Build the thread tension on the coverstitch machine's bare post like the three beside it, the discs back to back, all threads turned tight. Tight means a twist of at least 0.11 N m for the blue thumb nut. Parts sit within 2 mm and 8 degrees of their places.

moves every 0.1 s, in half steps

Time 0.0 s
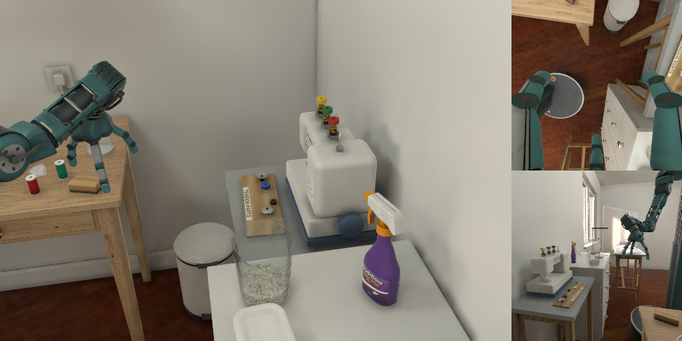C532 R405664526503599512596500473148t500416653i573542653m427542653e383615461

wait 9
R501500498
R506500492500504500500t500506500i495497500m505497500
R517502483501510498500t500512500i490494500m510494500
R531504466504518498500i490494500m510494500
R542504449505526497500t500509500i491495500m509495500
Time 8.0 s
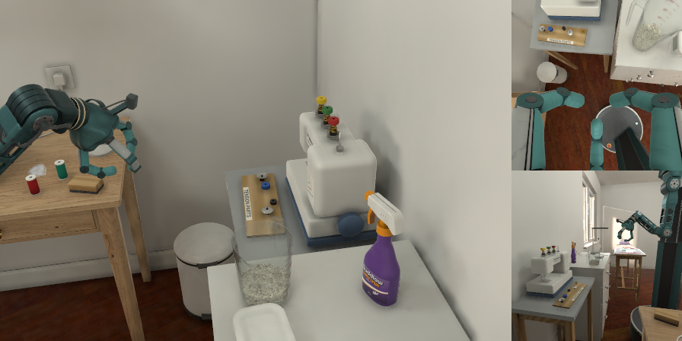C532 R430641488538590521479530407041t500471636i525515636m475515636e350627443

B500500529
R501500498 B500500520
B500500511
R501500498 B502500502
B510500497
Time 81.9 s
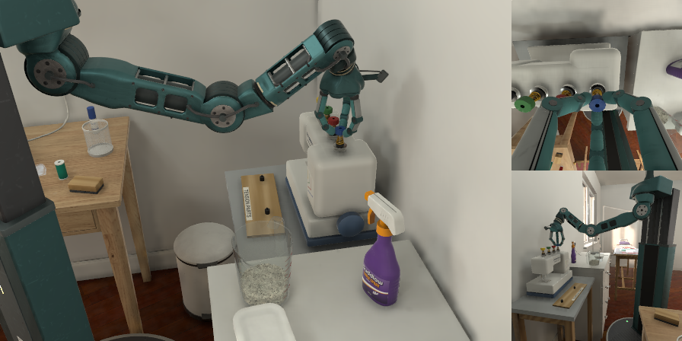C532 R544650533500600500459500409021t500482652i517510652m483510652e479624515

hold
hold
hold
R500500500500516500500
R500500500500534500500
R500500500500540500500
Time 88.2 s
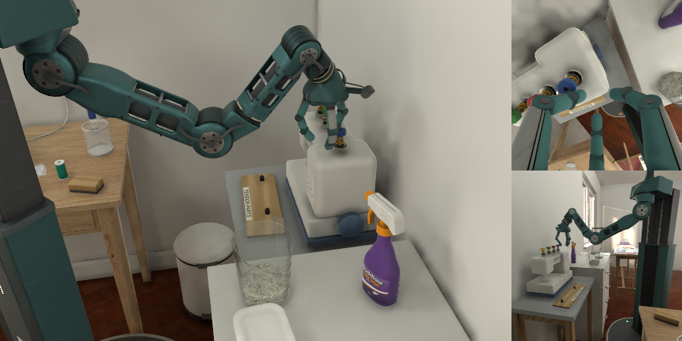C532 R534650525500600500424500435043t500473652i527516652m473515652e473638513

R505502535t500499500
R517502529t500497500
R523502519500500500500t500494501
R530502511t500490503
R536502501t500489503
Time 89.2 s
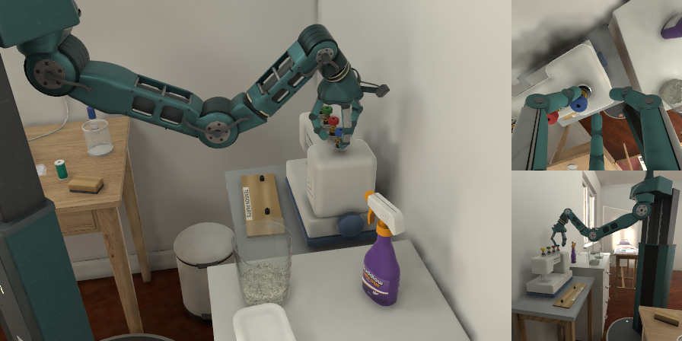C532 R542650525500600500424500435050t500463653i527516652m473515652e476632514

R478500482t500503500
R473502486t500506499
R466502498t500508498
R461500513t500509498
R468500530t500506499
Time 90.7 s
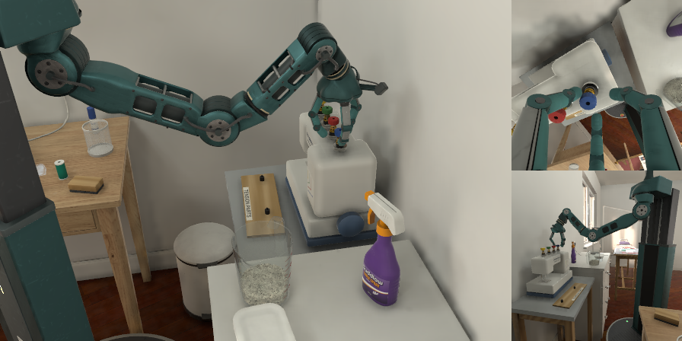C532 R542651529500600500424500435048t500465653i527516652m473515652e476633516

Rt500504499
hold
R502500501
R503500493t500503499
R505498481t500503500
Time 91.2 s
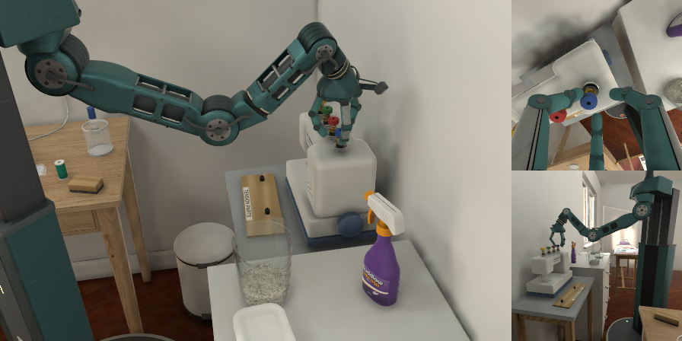C532 R542651529500600500424500435046t500468652i527516652m473515652e476632516

R501496473
R491498470
R481500472t500505499
R472500477
R465500489t500507498
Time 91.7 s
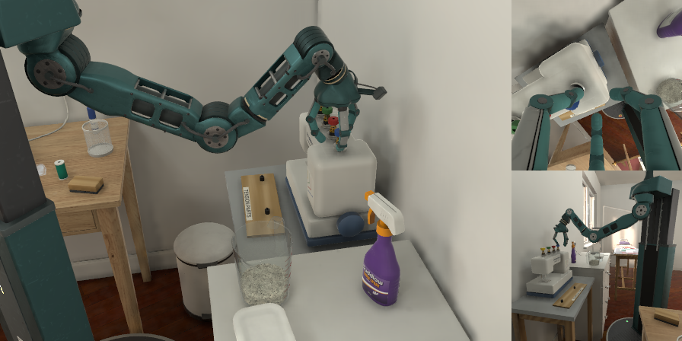C532 R539650522500600500424500435045t500470653i527516652m473515652e475634512

R462500505
R468500520t500501499
R480500530t500497500
R498500532t500496501
R510502532t500495501
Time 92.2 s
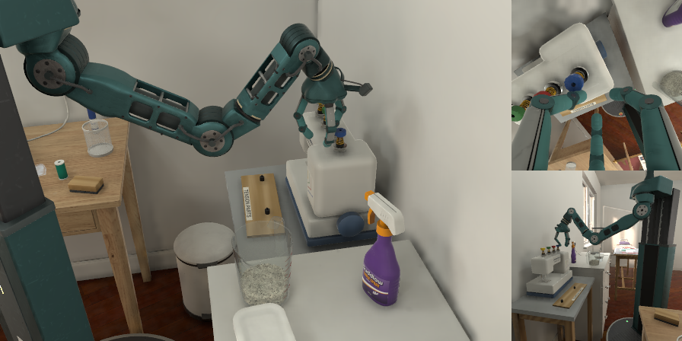C532 R534650528500600500424500435042t500474651i527516652m473515652e473638515

R521502525t500494502
R530502517t500492502
R535502505t500492503
R536500491t500493502
R528500479
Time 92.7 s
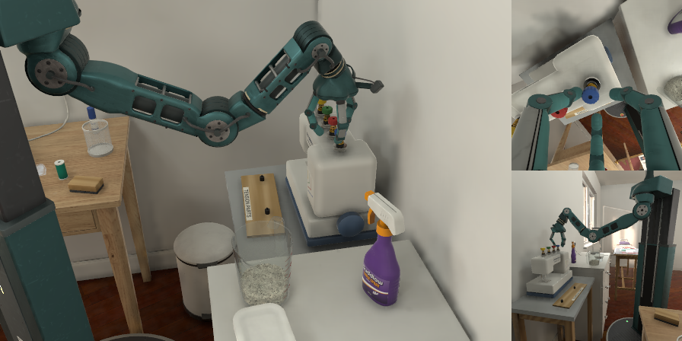C532 R541650530500600500424500435048t500465653i527516652m473515652e475634517

R517498473
R506498474t500502500
R494500472
R485500475t500504499
R475500480t500506498
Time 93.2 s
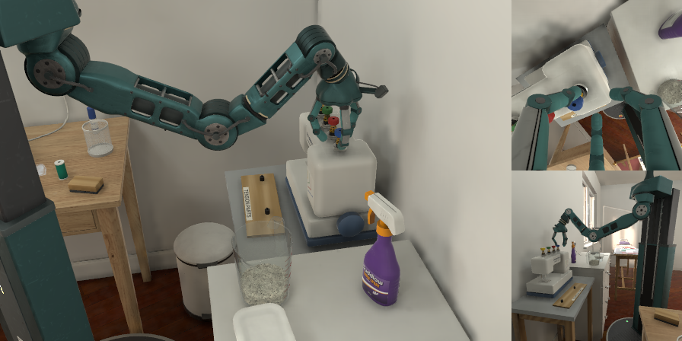C532 R541650523500600500424500435049t500464654i527516652m473515652e476633512

R466500491t500507498
R461500504t500507498
R465500521
R477500535
R493500538
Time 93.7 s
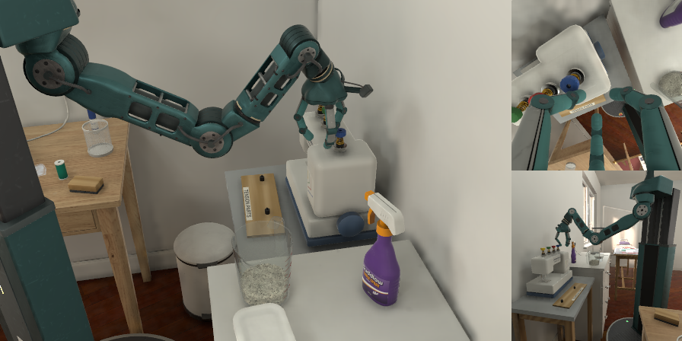C532 R533650527500600500424500435043t500473651i527516652m473515652e473638513

R509502533t500498501
R522502523t500497501
R530500517t500495502
R535500505t500492502
R539500496t500490503
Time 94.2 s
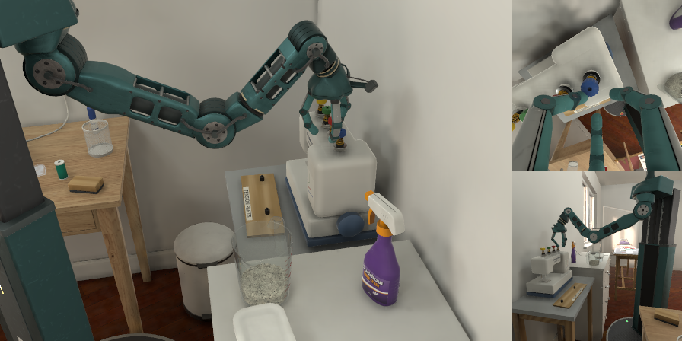C532 R538650532499600500425500434042t500474651i527516652m473515652e474635517

R540504492500494497500t500496502i496498500m503498500
R534508496500480500500t500506499i495497498m505497498
R522506505500464500500t500514496i488493495m513493495
R507500508501452498500t500518493i481489491m519489491
R498498506501446498500t500499500i501501501m499501501
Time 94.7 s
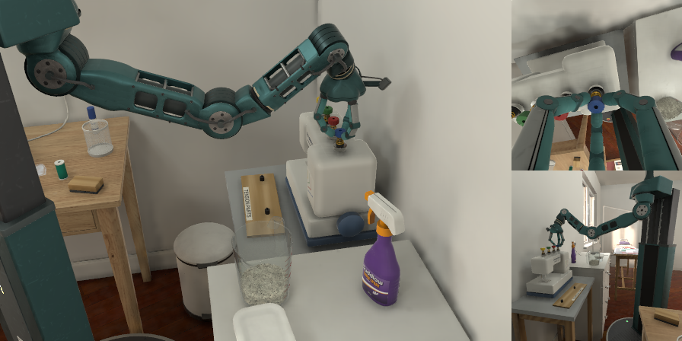C532 R544652532500600500446500416021t500481649i516509648m483510649e478628515

R499498502500444500500t500492503i507504505m494504504
R500498500500444500500t500490504i509505505m491505505
R501500498500444500500t500495502m495503502
R500500500500458500500t500499500i501501500m499501500
R499498502500480500500
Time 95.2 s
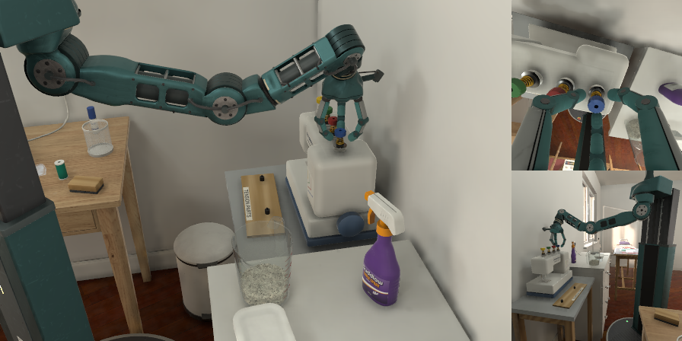C532 R544651532500600500488500401039t500472653i524514653m476514653e481619514

Rt500501500
hold
Rt500505500i496498500m504497500
Rt500505500
Rt500505500i496498500
Rt500505500i496498500m504497500
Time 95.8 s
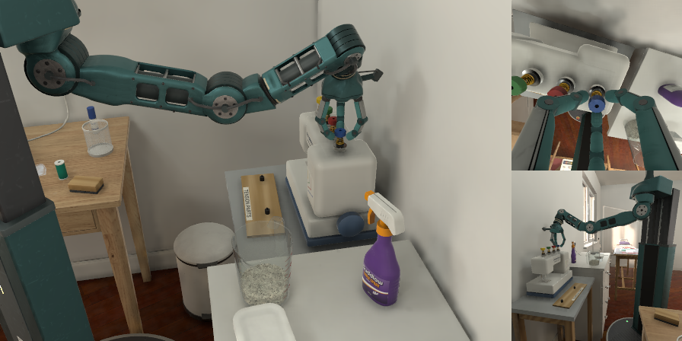C532 R544651532500600500489500401030t500477653i520512652m480512653e481618514

Rt500505500i496498500m504497500
Rt500505500i496498500m504497500
Rt500501500i496498500m505497500
Rt500504498i496498498m504497498
Rt500510495i488493493m512493493
Rt500517492i481489488m519489488
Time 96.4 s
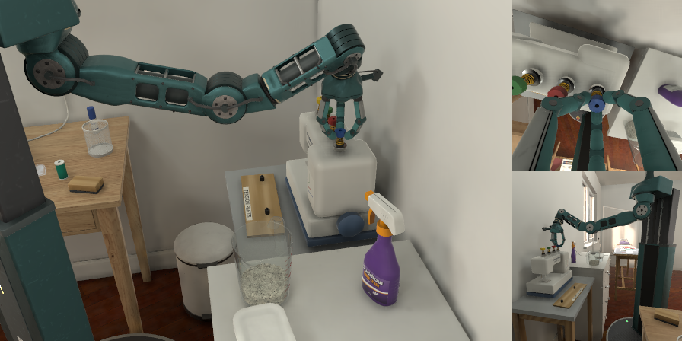C532 R544651532500600500489500401021t500481652i517510652m484509653e481619514

Rt500518491i479488487m521488487
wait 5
R500498497
hold
hold
R501498498500514500500
R501498498500530500500
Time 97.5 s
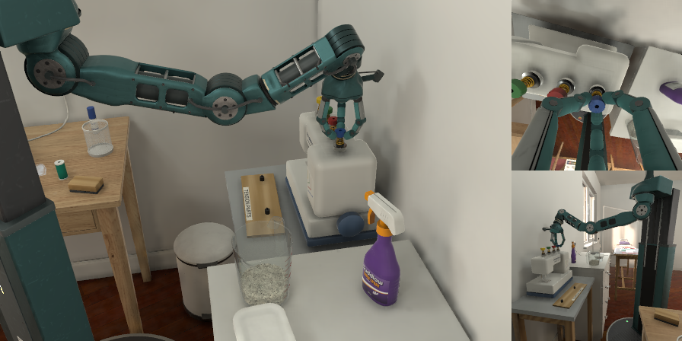C532 R544651532499600500482500402019t500482652i516509652m484509652e481619514

R498498499501538498500
R500498500501538498500
R501498498500536500500
R501498498500538500500
R498498499498538499500
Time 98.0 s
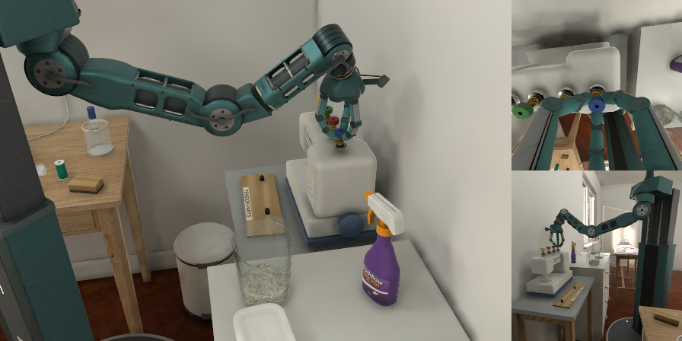C532 R544651532500600500450500413019t500482652i516509652m484509652e479626515

R498498499498538499500
R501498498500538500500
R500498497500536500500
R498498499500536500500
R500498500500538500500
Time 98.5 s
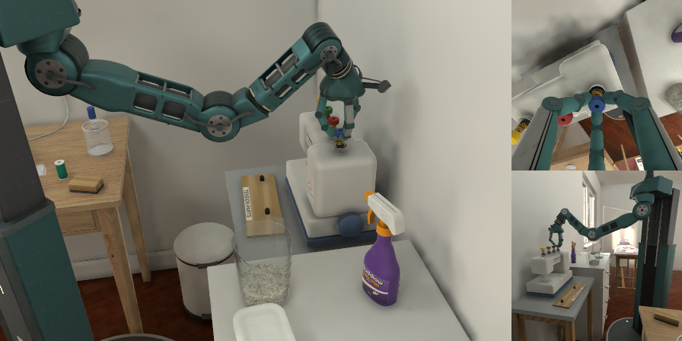C532 R544651532500600500425500434020t500482652i516509652m484509652e477631517

R500498500500538500500
R498498499500536500500
R498498499498528499500
R500498500498518499500
R498498499500514500500
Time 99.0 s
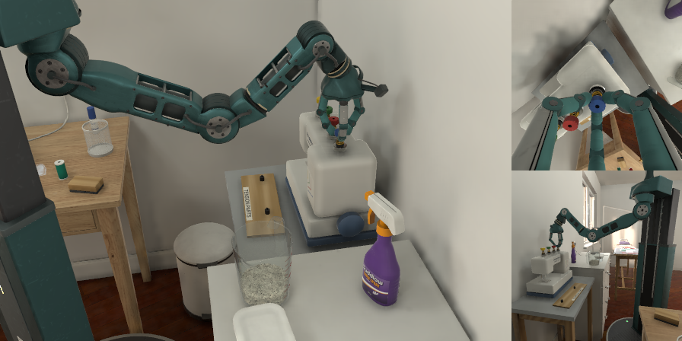C532 R544651532500600500411500454020t500483652i516509652m484509652e475633519

R498498499500514500500
R498498499500514500500
R498498499500512500500
R498498499500508500500
Ri480488488m521487486
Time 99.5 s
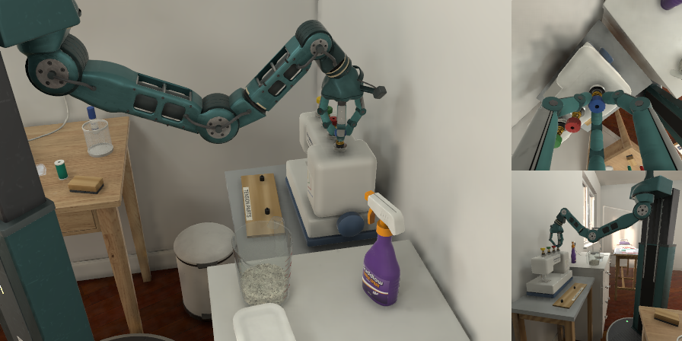C532 R544651532500600500407500462020t500483652i516509652m484509652e475633520

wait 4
R497498500
hold
hold
Rt500509496i490494495m511493494
Rt500501500i499500500m501500500
Rt500499500i501500500m499500500
R497498500t500498500i501501500m499501500
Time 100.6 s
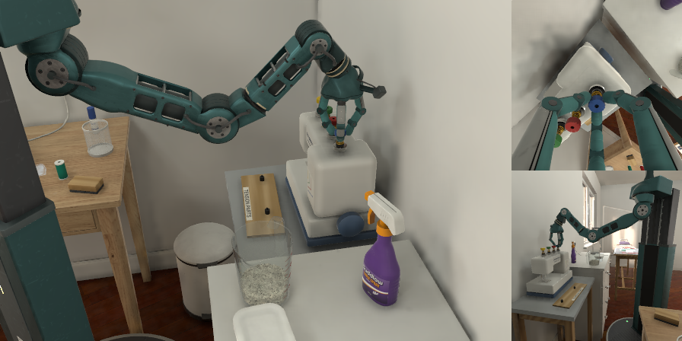C532 R544651532500600500407500463024t500480653i517510652m482510653e475633520

Rt500498499i501501499m498501499
Rt500498499i502501499
Rt500494499i505503500m495503500
Rt500494500
hold
hold
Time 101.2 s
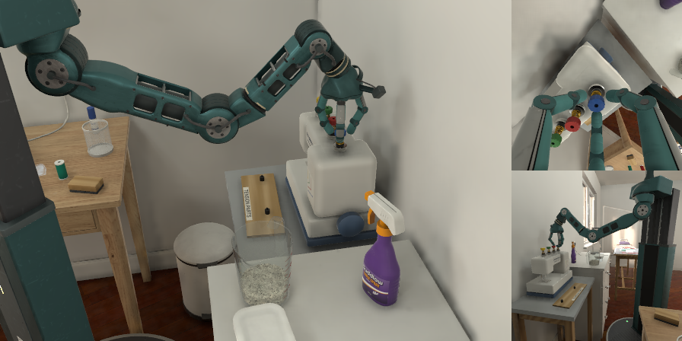C532 R544651532500600500407500463036t500473652i522513652m477513652e475633520

R500500500500484500500
R500500500499456502500
R498500499499434502500
R498498499500428500500
R500498500501426498500
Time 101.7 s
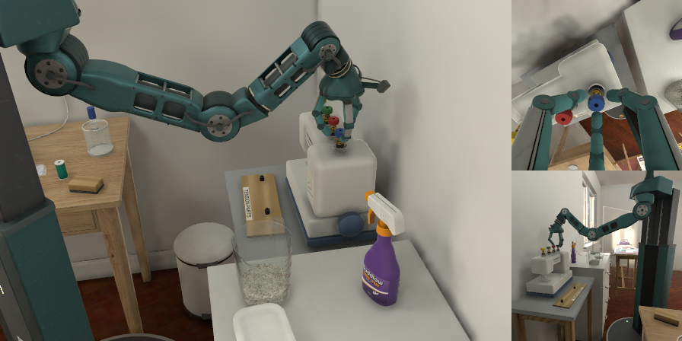C532 R544651532500600499430499429037t500473652i523513652m477513652e477630517

R501500498500428500500
R500500500502428501500
R500500500502426501500
R500498500500442500500
R500498500501472498500
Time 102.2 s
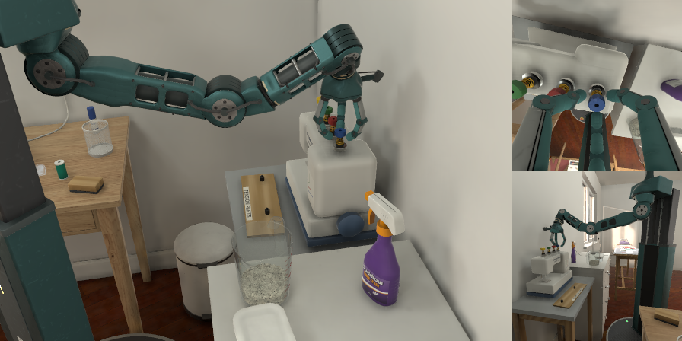C532 R544651532500600500486500401037t500473652i523513652m477513652e481620514

hold
hold
Rt500504500i496498500m504498500
hold
Rt500504500m504498500
